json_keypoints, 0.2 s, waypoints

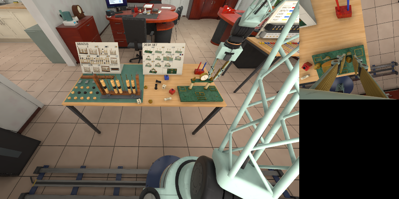R 720 -301 923, 0 0 -100, -32 -95 0, 32. Base. Camera 55 211 1447, 62 1 -79, 1 -100 0
{"arm": {"points": [719.4, -301.3, 1042.9, 728.0, -276.8, 922.9, 711.1, -326.1, 922.9]}, "base": [0.0, 0.0, 0.000]}

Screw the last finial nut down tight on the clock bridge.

{"arm": {"points": [719.2, -301.2, 1036.9, 728.0, -276.8, 916.9, 711.0, -326.1, 916.9]}}
